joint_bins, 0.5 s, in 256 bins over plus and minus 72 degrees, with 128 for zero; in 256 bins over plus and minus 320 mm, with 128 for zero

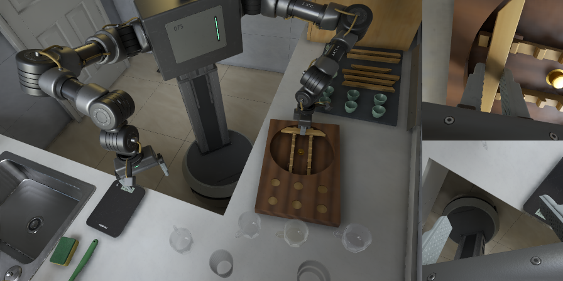R joints 121 38 -125 95 -73 22 143, 549 -343 297, 0 0 -100, 0 -100 0, 110. L joints 81 43 -111 111 -67 -15 31, 436 296 48, 0 0 -100, 82 -58 0, 20. Torso joints 777. Base. Camera 1067 -204 1010, -62 10 -78, 35 92 -16

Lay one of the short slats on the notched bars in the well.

128 128 128 128 128 128 128 255 129 128 128 129 127 129 129 82 128 128 128 128
